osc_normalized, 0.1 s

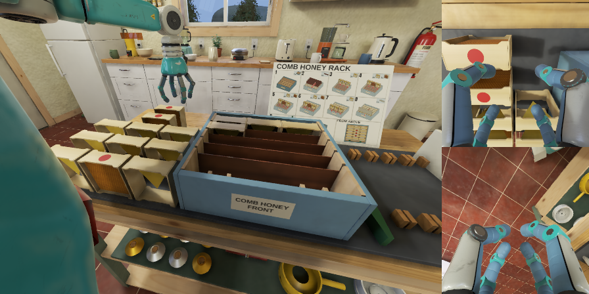R 316 -424 213, 2 -2 -100, 92 38 1, 22, tips 0 -18 123, 18 0 123, 0 18 123, -18 0 123. L 437 585 175, -1 -1 -100, 98 -20 0, 68, tips 0 41 123, 41 0 123, 0 -41 123, -40 0 123. Base. Head 46 34. Camera 138 63 359, 58 59 -56, 72 -70 0

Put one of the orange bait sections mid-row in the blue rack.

[0.000, 0.000, 0.000, 0.000, 0.000, 0.000, 0.65, 0.000, 0.000, 0.000, 0.000, 0.000, 0.000, 0.000, 0.000, 0.000, 0.000, 0.000, 0.000, -0.017, 0.112, -0.019, 0.000, 0.000, 0.000, -0.10, 0.000, 0.000, 0.000, 0.000, 0.000, 0.000, 0.000, 0.000, 0.000, 0.000, 0.000, 0.000, 0.000, 0.000, 0.000, 0.000, 0.000]
